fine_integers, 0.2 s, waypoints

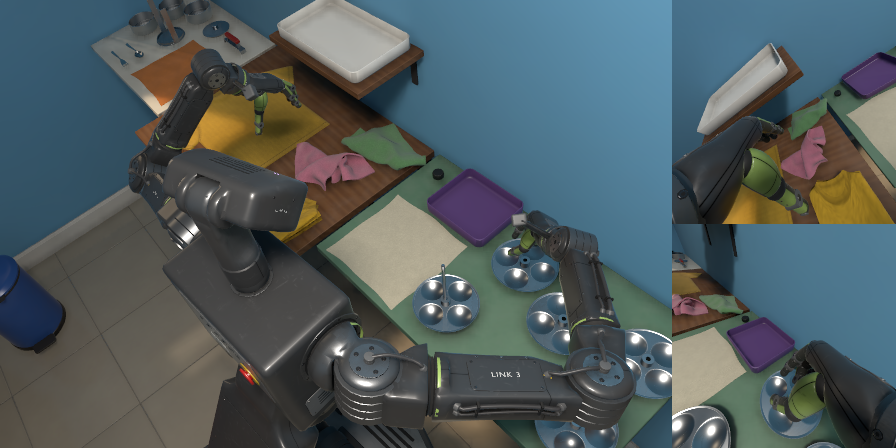R 536 -127 127, -22 45 -86, 90 44 0, 17, tips 15 24 124, 15 70 125, 6 44 75, -10 40 66, -22 39 59. L 377 430 318, 0 0 -100, -100 0 0, 96, tips 15 12 123, 21 -106 124, 4 -106 125, -13 -107 122, -28 -104 102. Base. Camera -121 -529 1182, 33 55 -77, 72 -67 -18
53612,-12670,12679,-14180,-22580,-3779,1736,1515,2439,12430,1542,6981,12547,589,4368,7462,-966,4014,6581,-2150,3896,5947,37672,43001,31774,22194,-22198,2,9600,1508,1200,12308,2112,-10567,12423,397,-10620,12530,-1256,-10691,12154,-2808,-10441,10220,0,0,0

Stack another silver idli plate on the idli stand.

55444,-13313,10366,-14198,-22586,-3801,2408,1500,1951,12409,1484,7381,12495,582,4354,7457,-966,4020,6543,-2128,3900,6019,37682,43010,31781,22194,-22196,8,9600,1507,1196,12310,2112,-10563,12425,397,-10616,12531,-1257,-10692,12153,-2809,-10439,10221,-1,9,2
